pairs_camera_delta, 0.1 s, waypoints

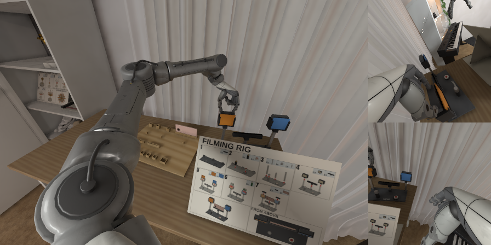R 531 108 317, -26 73 64, 56 -42 71, 104, tips 9 -10 133, 25 112 135, 7 113 135, -11 113 131. L 223 -65 721, -1 89 45, -99 -5 9, 28, tips 14 -20 134, 17 -81 135, 7 -47 80, -11 -43 71. Base. Head 46 33. Camera 586, 0 -84 -55

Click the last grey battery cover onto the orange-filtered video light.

R: position x=+1 y=+0 z=+1 | L: position x=-1 y=+11 z=+7 rotation rx=-0.5 ry=-0.1 rz=+0.2 grip=+11 thumb thumb_x=-1 thumb_y=+7 thumb_z=+0 index index_x=-1 index_y=-6 index_z=+1 middle middle_x=+0 middle_y=+0 middle_z=+0 ring ring_x=+0 ring_y=+0 ring_z=+0 | base forward=+0 left=+0 turn_left=+0.0 | head pan=-0.3 tilt=+0.0
